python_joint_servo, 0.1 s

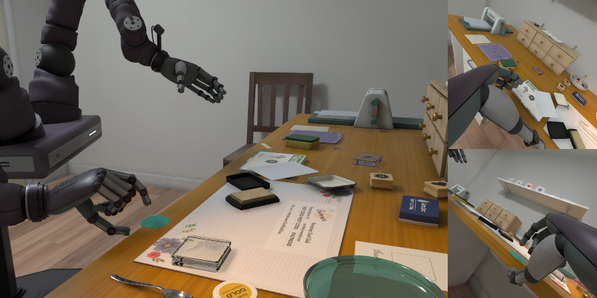R joints 84 39 17 138 -89 -73 -15, 420 -406 13, 75 24 -62, 59 19 79, 31, tips 15 9 140, 15 74 141, 7 35 80, -9 32 70, -22 31 63. L joints -43 17 -13 137 44 -33 34, 527 -1 195, 46 -71 -53, -78 -61 13, 114, tips 15 24 137, 21 -109 141, 4 -109 141, -13 -110 136, -28 -111 118. Torso joints 457. Camera 585 -1088 307, 0 97 -24, 100 0 -1
right.servo_j([1.473, 0.685, 0.288, 2.406, -1.553, -1.268, -0.268])
right.gripper.move(0.031)
right.move_thumb(0.015, 0.009, 0.140)
right.move_index(0.015, 0.074, 0.141)
right.move_middle(0.007, 0.035, 0.080)
right.move_ring(-0.009, 0.032, 0.070)
right.move_little(-0.022, 0.031, 0.063)
left.servo_j([-0.753, 0.299, -0.226, 2.388, 0.762, -0.584, 0.595])
left.gripper.move(0.114)
left.move_thumb(0.015, 0.024, 0.137)
left.move_index(0.021, -0.109, 0.141)
left.move_middle(0.004, -0.109, 0.141)
left.move_ring(-0.013, -0.110, 0.136)
left.move_little(-0.028, -0.111, 0.118)
torso.move(0.457)

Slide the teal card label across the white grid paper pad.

right.servo_j([1.471, 0.691, 0.287, 2.400, -1.553, -1.266, -0.269])
right.gripper.move(0.021)
right.move_thumb(0.015, 0.013, 0.140)
right.move_index(0.015, 0.062, 0.141)
